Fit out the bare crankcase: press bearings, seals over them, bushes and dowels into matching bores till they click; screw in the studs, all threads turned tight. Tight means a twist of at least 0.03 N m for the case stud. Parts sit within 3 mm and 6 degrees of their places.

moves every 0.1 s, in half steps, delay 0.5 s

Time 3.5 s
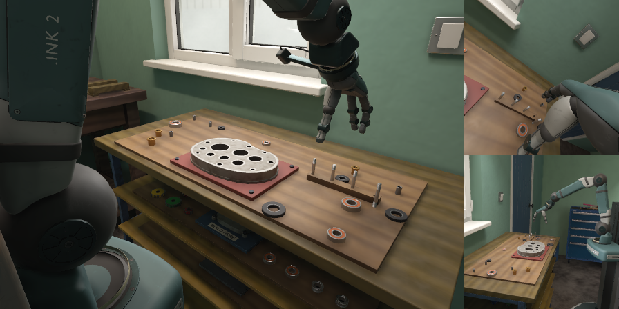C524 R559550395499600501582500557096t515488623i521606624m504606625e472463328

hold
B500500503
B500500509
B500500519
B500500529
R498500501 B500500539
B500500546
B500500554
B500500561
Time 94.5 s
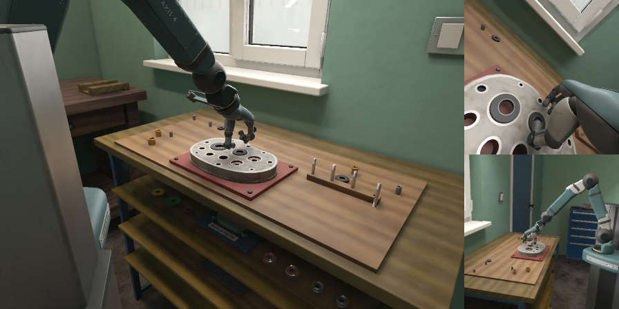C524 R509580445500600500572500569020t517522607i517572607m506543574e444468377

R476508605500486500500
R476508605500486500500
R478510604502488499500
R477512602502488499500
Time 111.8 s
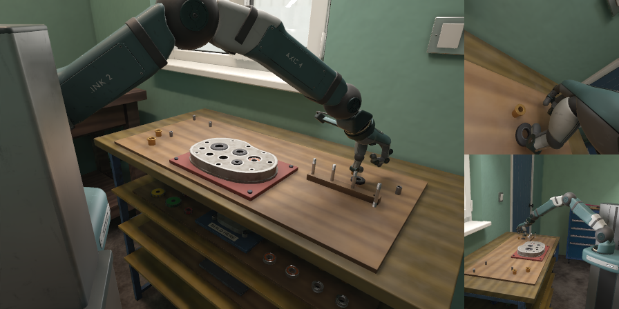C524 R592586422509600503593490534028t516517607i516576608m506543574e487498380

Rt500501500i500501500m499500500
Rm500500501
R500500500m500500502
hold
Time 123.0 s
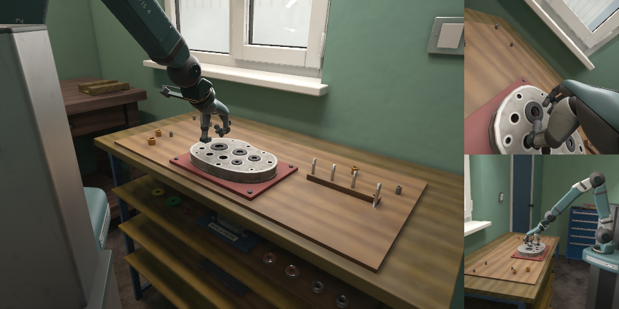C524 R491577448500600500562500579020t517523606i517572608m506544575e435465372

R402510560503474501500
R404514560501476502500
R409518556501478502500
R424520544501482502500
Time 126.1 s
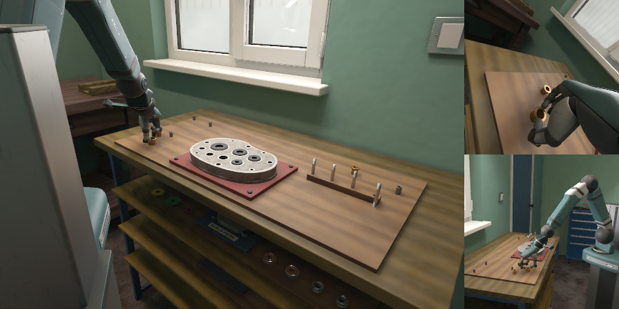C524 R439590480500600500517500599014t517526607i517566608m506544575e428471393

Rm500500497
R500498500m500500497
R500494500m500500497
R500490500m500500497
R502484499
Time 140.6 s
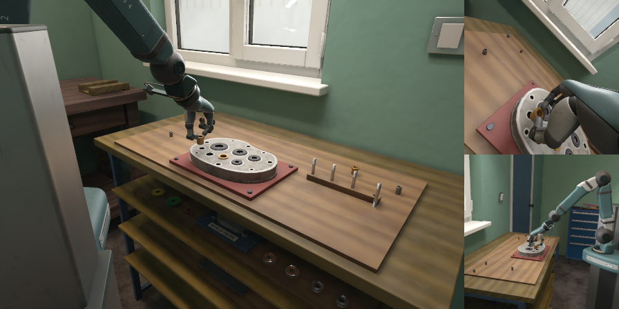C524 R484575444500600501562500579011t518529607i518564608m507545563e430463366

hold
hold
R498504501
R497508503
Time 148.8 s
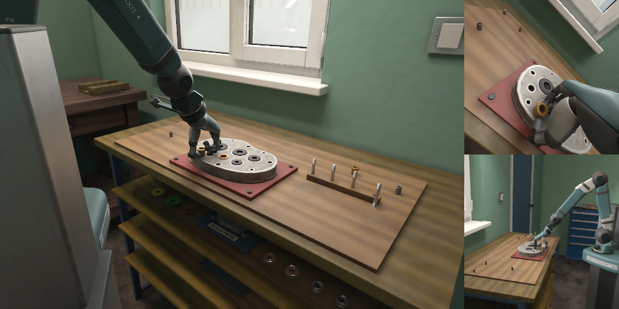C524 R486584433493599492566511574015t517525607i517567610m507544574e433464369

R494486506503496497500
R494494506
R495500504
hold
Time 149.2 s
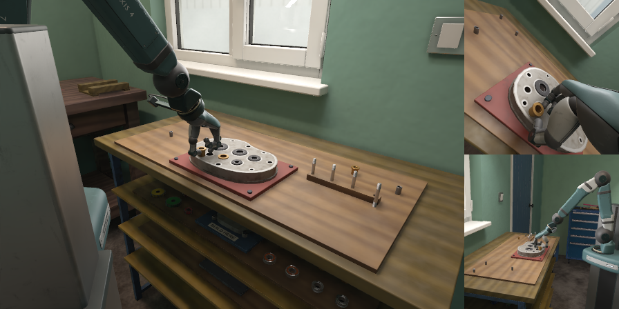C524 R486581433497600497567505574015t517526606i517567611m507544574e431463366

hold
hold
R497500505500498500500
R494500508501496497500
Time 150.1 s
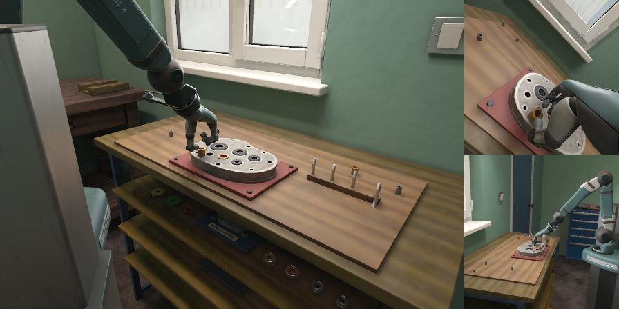C524 R485578435499600499565501576015t517526606i517568608m507544574e429463364

hold
Rt501505500i501495500
hold
Ri501495500
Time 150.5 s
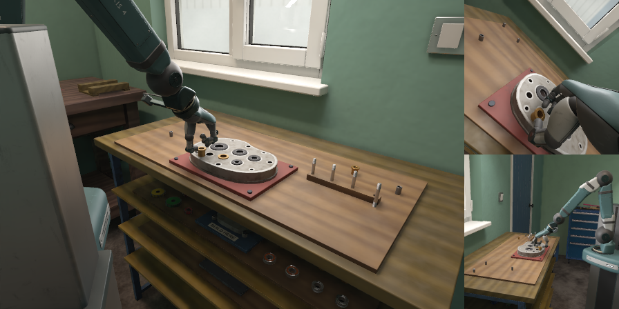C524 R485579435500600500565500576015t517526606i517568608m507544574e429463365

Rt500501500
Rt499499500i500498499m500500499
R500502500t499502499i500496498m500500497
Rt500504498i501495497
Rm500500497
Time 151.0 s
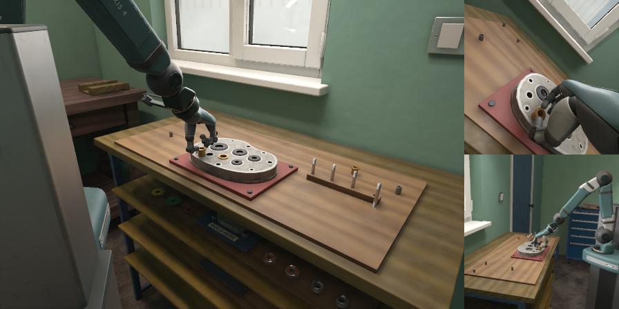C524 R484579435500600500565500576010t518529606i518565608m507544574e429463365

Rt501506498i501493498m500500497
R500498500m500500497
R500494500m500500497
R500492500m500500497
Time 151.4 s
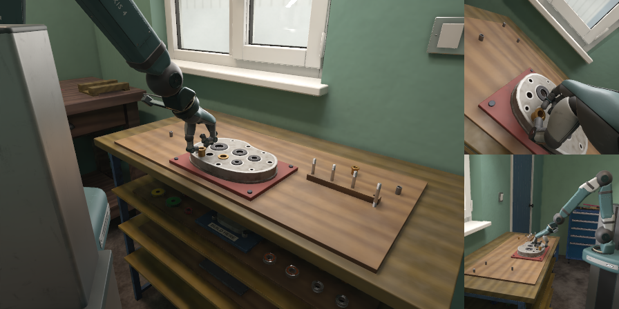C524 R484579435500600500565500576011t517528606i518564608m507544573e429463365

R503490501
R516490505500502500500m500500497
R528492509500504500500
R528494509500504500500m500500497
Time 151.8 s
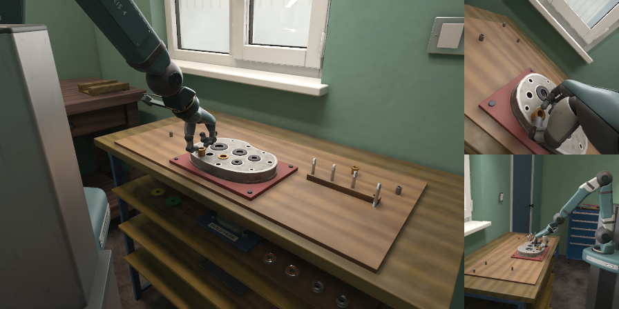C524 R484579435500600500565500576010t518528607i518564608m507544569e429463365

R521496506500504500500
R511496503
Rm500501499
R502500499
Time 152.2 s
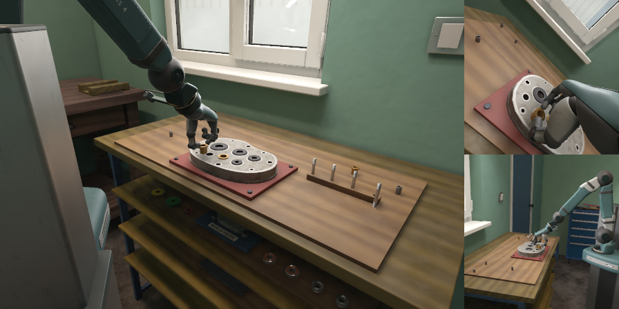C524 R487577436500600500566500575010t518528607i518564608m507544566e429463364

hold
R500502500
R494506502500498500500
R491510503
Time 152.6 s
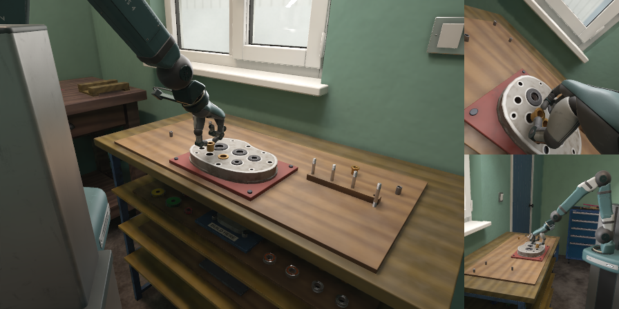C524 R490576437500600500567500574010t518528607i518564608m507544563e431463366

R492510503
R496508501
R500506500
R503506501
R503504501
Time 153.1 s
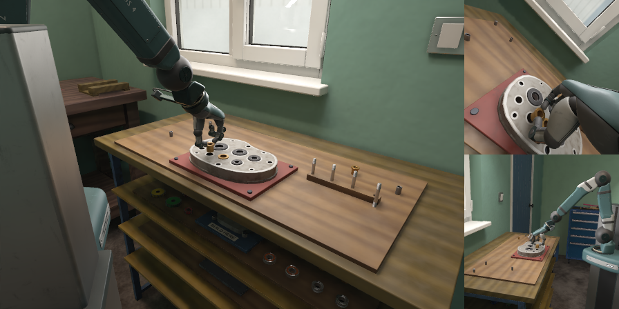C524 R490577437500600500567500574011t518528607i518564608m507545563e431463366

R502504499
R500508500
R500512500
R500514500
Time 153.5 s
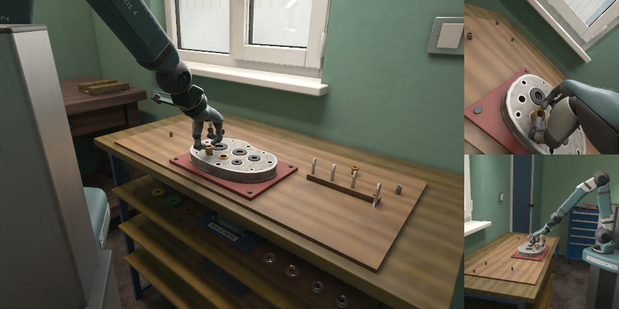C524 R489579438500600500567500575011t518528607i518564608m507545563e432463367

R500514500
R500510500
R500506500
hold
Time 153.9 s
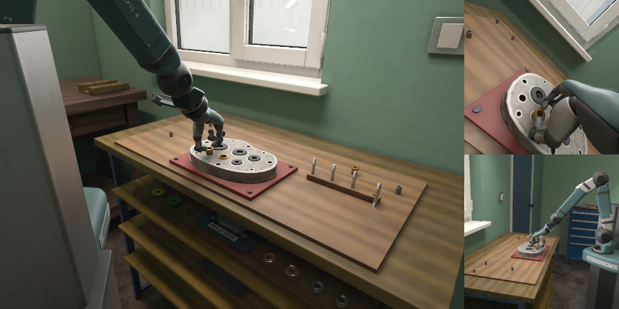C524 R490581438500600500567500575011t518528607i518564608m507545563e433464368

hold
R500500500
Rt499506497
Rt499504498i501495498
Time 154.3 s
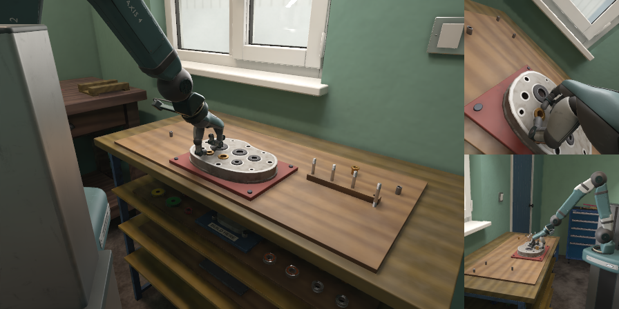C524 R490583438500600500567500575011t518528607i518564608m507545563e434464370

Rt500501499i501498499
Rt500499500i500501500
Rt500496500i499503500
Ri499504500
Rt500498500m500499502
Rm500499506
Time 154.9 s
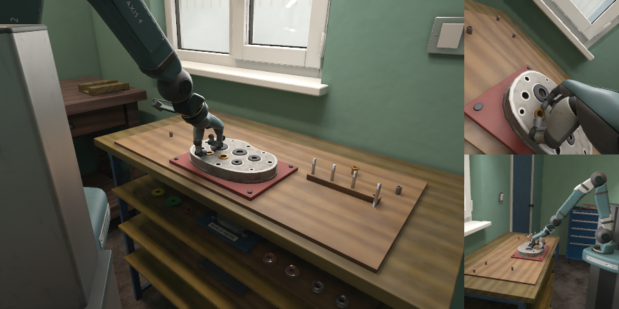C524 R490583438500600500567500575011t518529607i517564609m507545563e435464370

Ri500501499m500498507
Ri500500499m500499507
R500498500t499500499m500500506
R499494498
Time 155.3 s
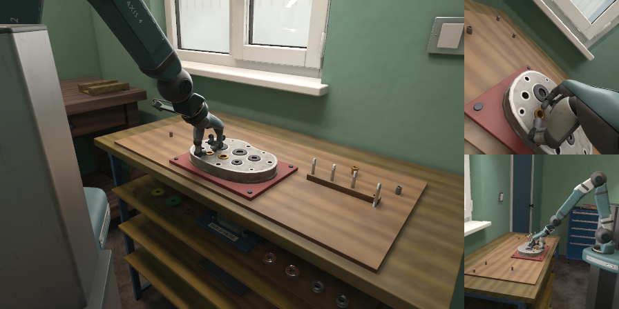C524 R490583438500600500567500575015t518526607i517566609m507545563e435464370

R494486494495500504500
R490480489491500509500
R487484487487500511500
R487494485487500511500
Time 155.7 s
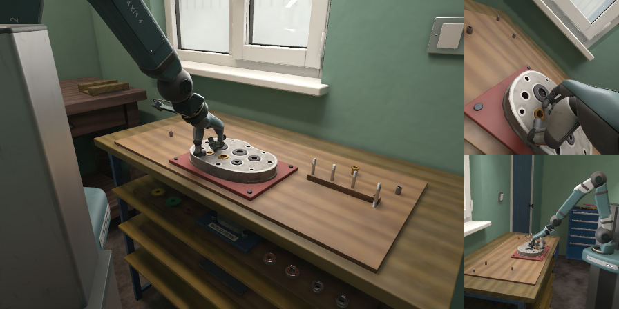C524 R490583438500600500567500575015t518525607i517568608m507543570e435464370

R490502489491500509500
R494506494494500506500
R497510497
R499512498
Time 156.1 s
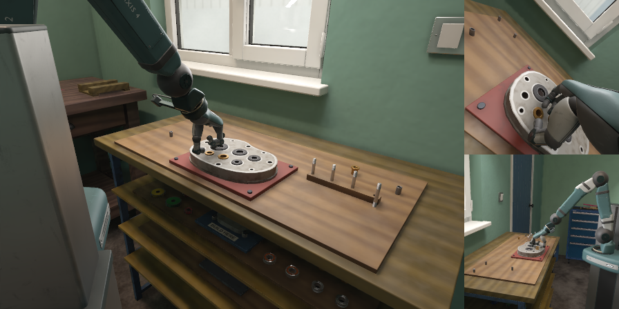C524 R488581436497600496567505574015t517525606i517568608m507543574e433464368

R499516496
R497520497
R494522496
R494528494
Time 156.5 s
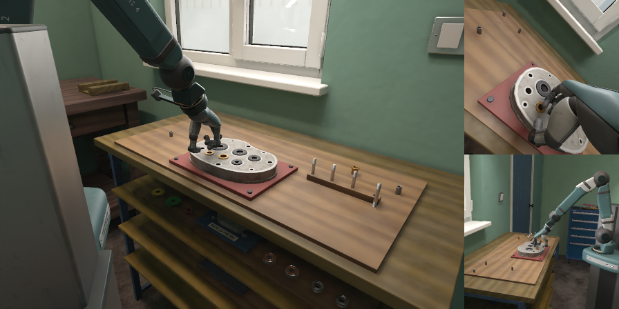C524 R486580433490599489566515574015t517525606i517568608m507543574e432464368

R493534492
R491538491i499501504
R491536491i499502505
Ri499502507
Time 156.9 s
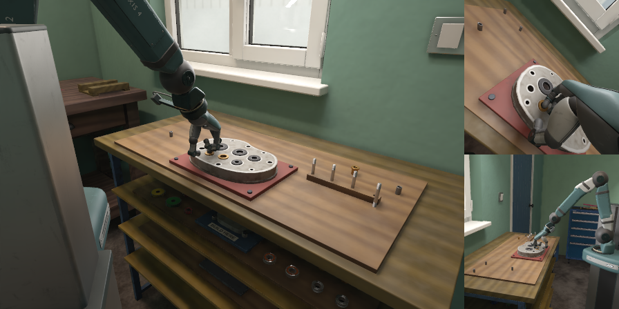C524 R486583433491599489566514574015t517525606i517567606m507543574e433464369

Ri499503508
hold
R491534491i499504506
R491524492t500502500i499502503
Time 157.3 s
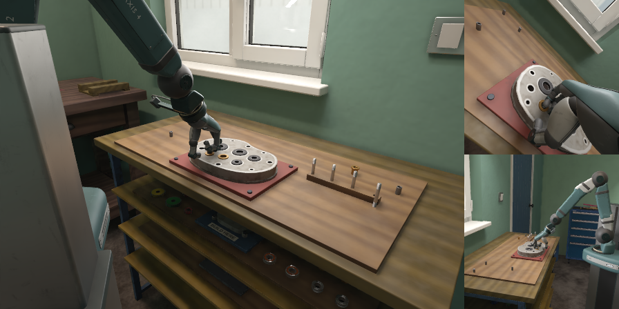C524 R486584433493599492566511574014t517525606i518566603m507543574e434464369

R494512496t501505499i500499501m500500497
R497500499t500506499i500497501
R500490500m500500497
R500482500t500503499i500496500m500500497
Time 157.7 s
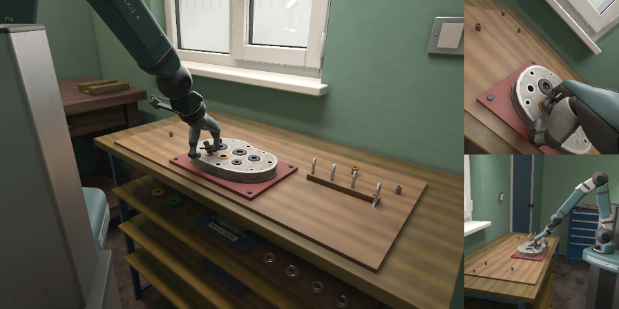C524 R486584433493600493567510574014t517525606i518566605m507543574e434464369

R504476501t500496501i500502501m499500503
R519476500500504500500
R539478497500508500500
R566482497501514497500
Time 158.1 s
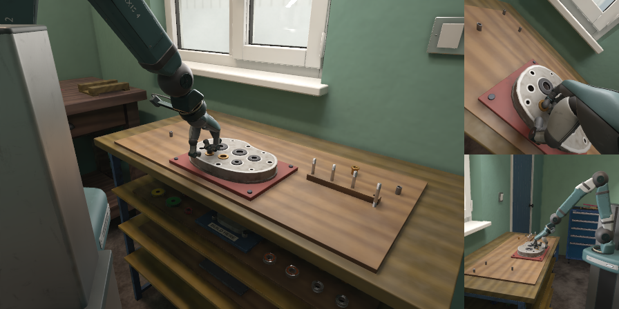C524 R486583433491599491566513574011t517529605i517567606m507543572e433464369

R591488495503518497500
R603492493503518497500
R607496492503518497500
R606498490503516495500
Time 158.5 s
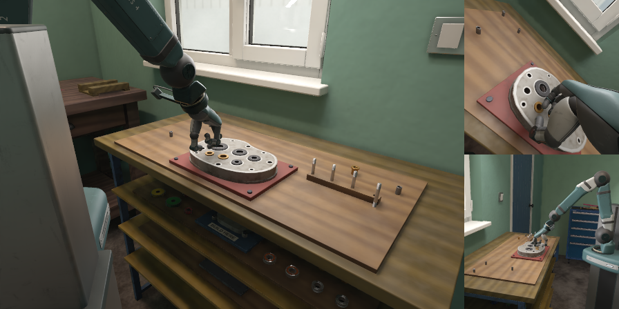C524 R487579433490599489567515573011t517529606i518566607m506543572e432463367

R608500489503516495500
R608502489503514495500
R609504491503514495500
R607506492503512495500
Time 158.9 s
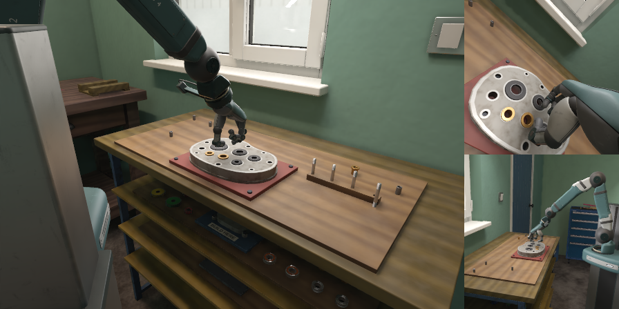C524 R505575433490599492575513565014t517527606i518568607m506543574e438465370

R606508490503512495500
R606508490502510493500
R607510492502510493500
R605512492503510495500
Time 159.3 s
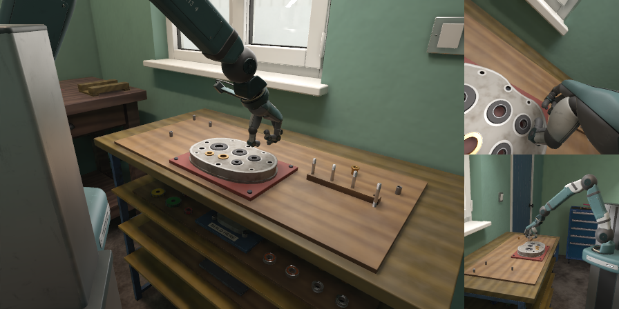C524 R528575432492600495583510555014t517527606i518568607m506543574e450469375

R603514493503510495500
R601518492502508493500
R594520492502508493500
R576522494503506495500
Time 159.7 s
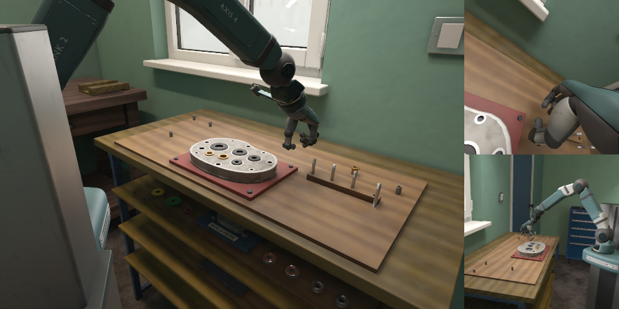C524 R551577431494600497587507548014t517527606i518568607m506543574e464477379

R558522496503504495500
R537520498
R518518498
hold
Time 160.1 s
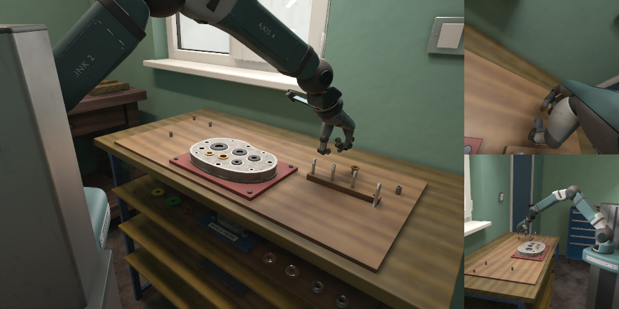C524 R573580430497600498591503542014t517527606i518568607m506543574e478488381

R500502500
hold
R500500500500500500500
R500502500
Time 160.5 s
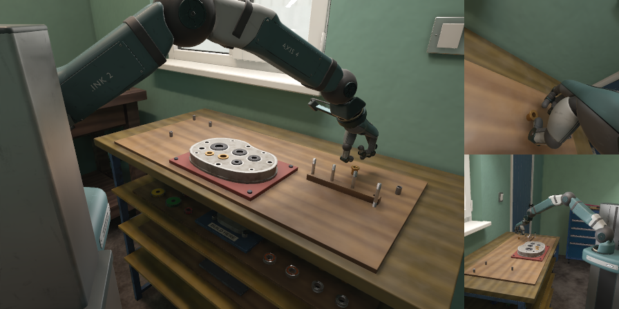C524 R586584429499600500592501539014t517527606i518568607m506543574e486498383

R499508504
R498514507
R497516505
R499514503
R500510500
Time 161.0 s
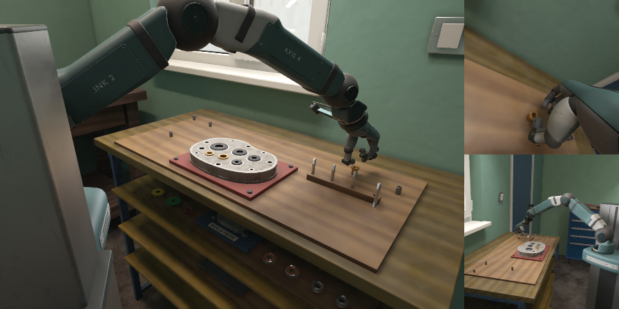C524 R587586429500600500592500539014t517527606i518568607m506543574e487499383

R500508500
hold
hold
hold
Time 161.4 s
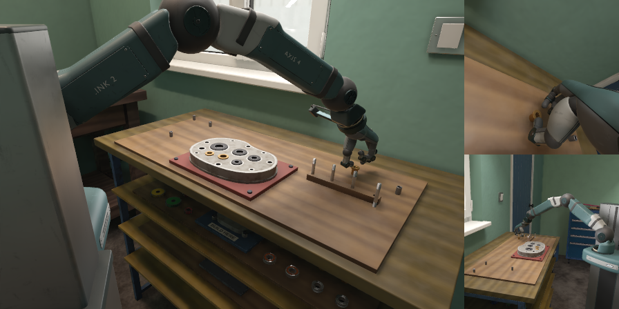C524 R587588430500600500592500539014t517527606i518568607m506543574e487500383

Rt500505500i500496500
hold
Ri500496500
Ri500496500
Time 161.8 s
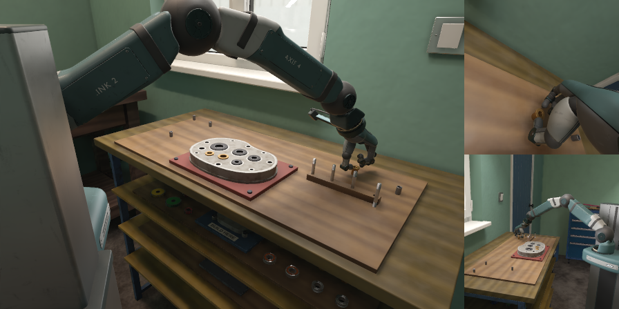C524 R587590430500600500592500539014t517527606i518568607m506543574e488501384

Ri500495500
Rt500497500i500499500
Rt500500499i500498499m500500499
Rt501503498i501497498m501500497
Rt501506498i501494498
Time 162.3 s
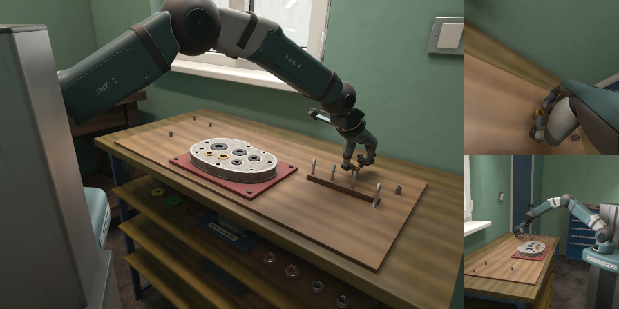C524 R587590430500600500592500539008t517531606i518564607m506543574e488501384

Rm500500497
R500498500m500500497
R500496500m500500497
R500492500m500500497
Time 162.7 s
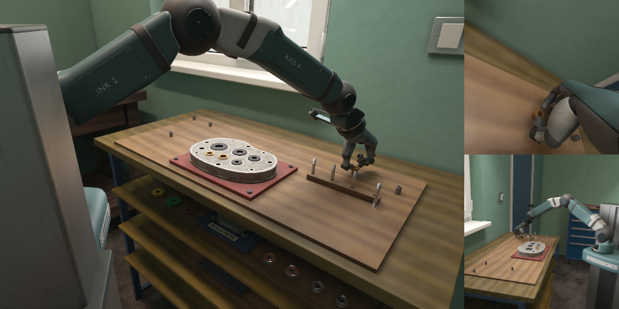C524 R587590430500600500592500539008t517530606i518563607m506543573e488501384

R500486500m500500497
R492478503500498500500
R477470506i501494497m500500497
R452466508500496500500
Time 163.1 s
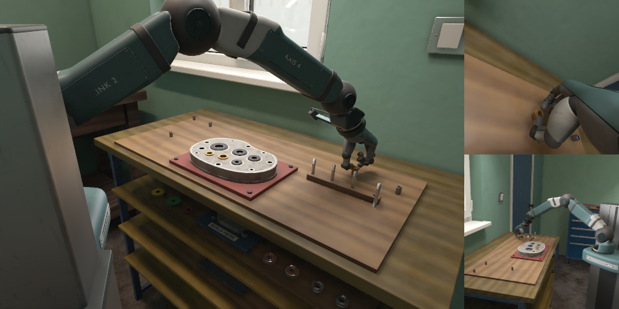C524 R587590430500600500592500539007t518531607i518562608m506543569e488501384

R426466512500494500500
R406470517500490500500m500501498
R397476520500490500500
R394482518500490500500
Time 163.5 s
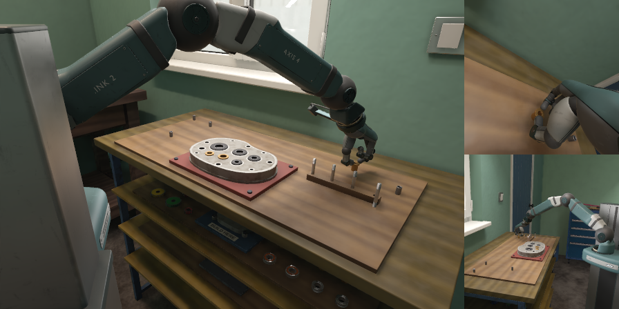C524 R586586430500600500592500540007t518531607i518562608m506543566e487499383

R394486518499488503500
R393488521499486503500
R394488523501486502500
R393490521501486502500
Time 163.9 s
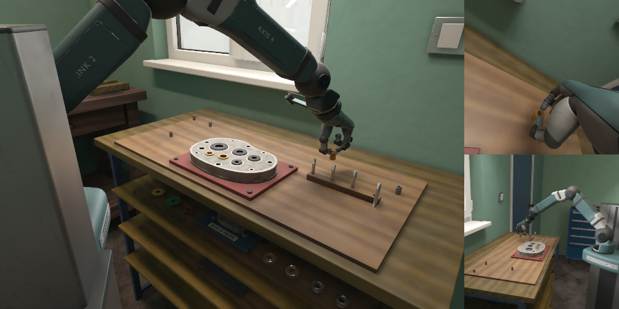C524 R569579433501600500589499545007t518531607i518562608m506544563e476487382

R393492521499484503500
R394494523499484503500
R392496524501484502500
R392496524500482500500
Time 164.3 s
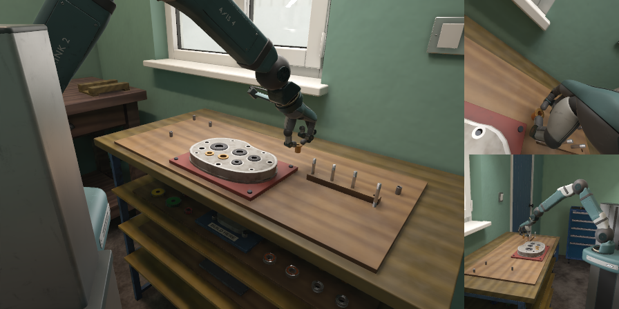C524 R546576436501600500585499553007t518531607i518562608m506544563e462476380

R391498522500480500500
R392500524499480503500
R396502522499480503500
R406504521501482502500
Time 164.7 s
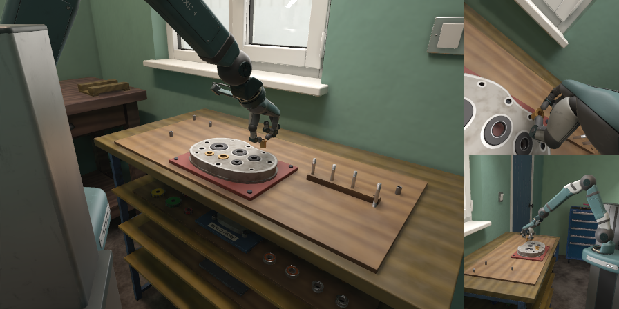C524 R523575440500600500578500562007t518531607i518562608m506544563e449469376

R422506518501484502500
R444506515501488502500
R464508512501492502500
R481506506
